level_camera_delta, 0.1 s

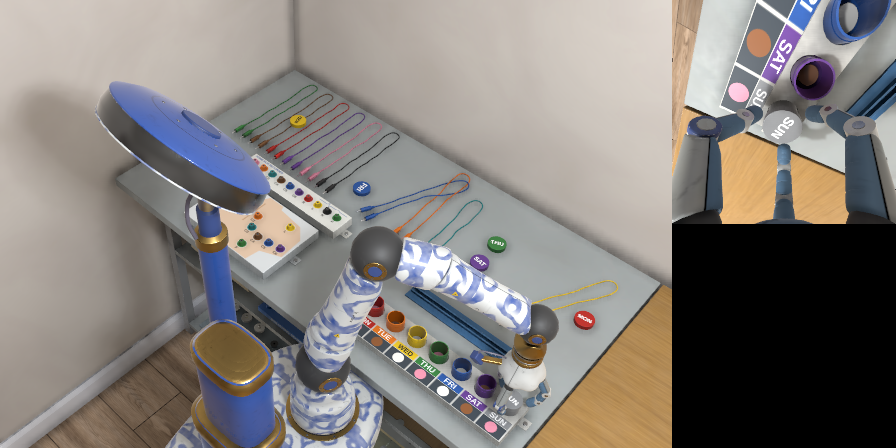R 383 1434 879, -1 100 1, 68 0 74, 56, tips 0 -36 147, 31 18 146, -31 18 146. Base. Camera 1487, 1 73 69, 100 -2 0

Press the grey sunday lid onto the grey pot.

R501489500499500500501t500500500i500500500m500500500 B500500500
